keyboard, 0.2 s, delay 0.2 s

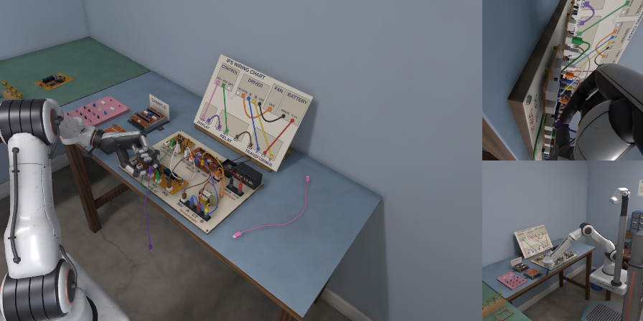R -222 854 861, 68 44 -59, 70 -13 70, 0, tips 23 52 154, 26 81 157, 9 64 89, -14 61 79, -31 59 72. Base. Camera 1719, 7 66 74, 99 -11 0

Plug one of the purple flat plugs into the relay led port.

> q1
